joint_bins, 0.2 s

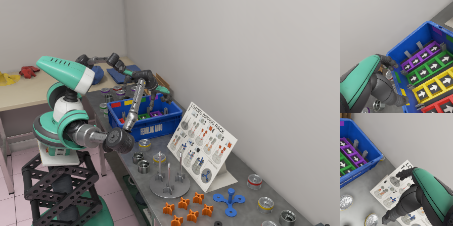R joints 129 65 -70 106 94 -94 27, 500 -252 303, 1 -2 -100, 96 27 0, 96, tips 15 -12 123, 24 105 124, 6 106 125, -10 40 66, -21 39 59. L joints 135 51 -83 118 87 -92 66, 482 120 244, 0 0 -100, -100 3 0, 77, tips 15 0 124, 24 -92 126, 6 -93 125, -10 -40 66, -21 -39 60. Torso joints 143. Base. Camera -84 -1572 1059, 38 79 -49, 90 -43 1

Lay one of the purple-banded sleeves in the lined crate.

127 128 128 129 128 129 128 255 128 128 128 128 128 128 128 128 128 128 128 128 128 128 128 118 163 125 139 122 141 102 196 128 128 128 128 128 128 128 129 128 128 128 128 128 128 128 129 128 128 128
